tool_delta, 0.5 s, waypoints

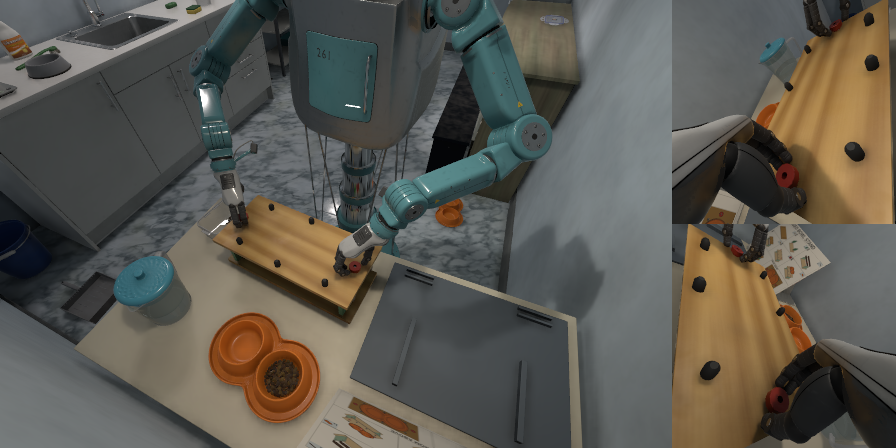R -285 641 588, -1 100 1, 22 1 -98, 36, tips 15 21 124, 21 71 125, 4 72 126. L 27 642 418, 1 100 1, 93 -1 36, 35, tips 15 -22 124, 21 -72 125, 4 -72 125. Base. Camera 787, -2 76 65, 100 3 0

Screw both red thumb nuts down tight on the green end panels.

R497500500499500401499t500501500i500500500m500500500 L498500501501500399501t500500500i500500500m500500500 B500500500
